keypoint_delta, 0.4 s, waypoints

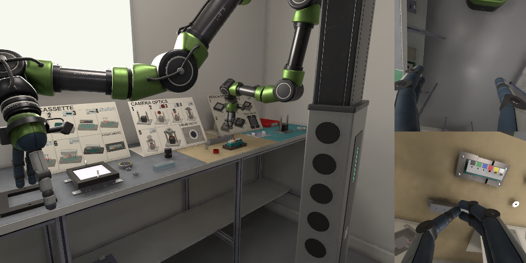R 192 275 1399, -7 100 -1, -53 -5 -85, 0, tips 0 -8 145, 12 6 147, -12 3 146. L -322 213 447, 0 100 0, 75 0 -66, 126, tips 0 75 145, 12 -74 147, -12 -74 147. Base. Camera 379, 0 21 98, 100 1 0

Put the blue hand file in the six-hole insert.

R515505421499499498502499497t500503499i500496499m500499500 L500500500 B500500500
